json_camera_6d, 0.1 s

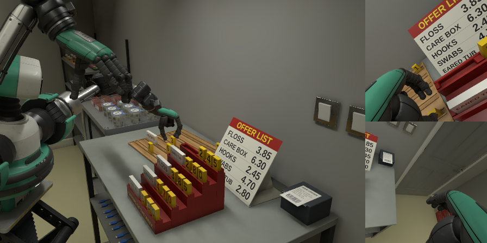R -171 -56 640, 1 94 34, 99 2 -11, 96, tips 15 -12 123, 21 106 124, 4 106 125, -13 107 122, -28 104 102. L -47 57 1210, 5 93 35, -86 22 -46, 32, tips 15 -23 124, 24 -70 126, 6 -70 125, -10 -41 65, -22 -39 58. Base. Camera 660, -1 -94 -34
{"right": {"position": [-0.171, -0.056, 0.640], "rotation": [0.113, -0.335, 0.935, 0.993, 0.025, -0.111], "gripper": 0.096, "thumb": [0.015, -0.012, 0.123], "index": [0.021, 0.106, 0.124], "middle": [0.004, 0.106, 0.125], "ring": [-0.013, 0.107, 0.122], "little": [-0.028, 0.104, 0.102]}, "left": {"position": [-0.047, 0.057, 1.210], "rotation": [0.505, 0.284, -0.815, -0.862, 0.216, -0.459], "gripper": 0.032, "thumb": [0.015, -0.023, 0.124], "index": [0.024, -0.070, 0.126], "middle": [0.006, -0.070, 0.125], "ring": [-0.010, -0.041, 0.065], "little": [-0.022, -0.039, 0.058]}, "base": [0.000, 0.000, 0.000]}

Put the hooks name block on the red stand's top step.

{"right": {"position": [-0.172, -0.057, 0.640], "rotation": [0.114, -0.334, 0.936, 0.993, 0.024, -0.112], "gripper": 0.096, "thumb": [0.015, -0.012, 0.123], "index": [0.021, 0.106, 0.124], "middle": [0.004, 0.106, 0.125], "ring": [-0.013, 0.107, 0.122], "little": [-0.028, 0.104, 0.102]}, "left": {"position": [-0.064, 0.051, 1.262], "rotation": [0.511, 0.289, -0.810, -0.859, 0.214, -0.465], "gripper": 0.032, "thumb": [0.015, -0.023, 0.124], "index": [0.024, -0.070, 0.126], "middle": [0.006, -0.070, 0.125], "ring": [-0.010, -0.040, 0.066], "little": [-0.021, -0.039, 0.059]}, "base": [0.000, 0.000, 0.000]}
